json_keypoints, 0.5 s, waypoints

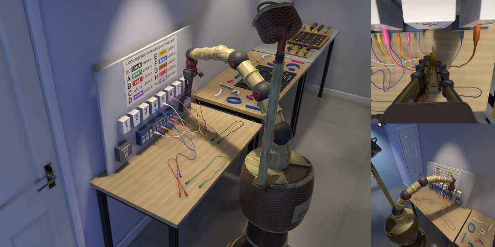R 793 -64 279, 7 2 -100, 28 -96 0, 10. Base. Camera -832 1452 1453, 62 -57 -54, -67 -74 1
{"arm": {"points": [783.7, -66.2, 398.2, 788.4, -49.4, 278.5, 796.9, -78.5, 278.6]}, "base": [0.0, 0.0, 0.000]}

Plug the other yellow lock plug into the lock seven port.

{"arm": {"points": [801.2, -60.0, 396.6, 808.4, -48.2, 276.9, 813.8, -67.4, 277.0]}}
